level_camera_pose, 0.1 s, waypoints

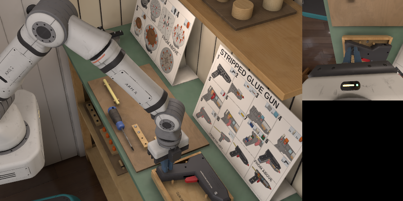R 49 961 712, 0 100 0, 86 0 50, 8. Base. Camera 1035, 0 69 72, 100 0 0
R512740428500600500586500550008 B500500500

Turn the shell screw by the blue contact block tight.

R512740428500600500600500500000 B499500500
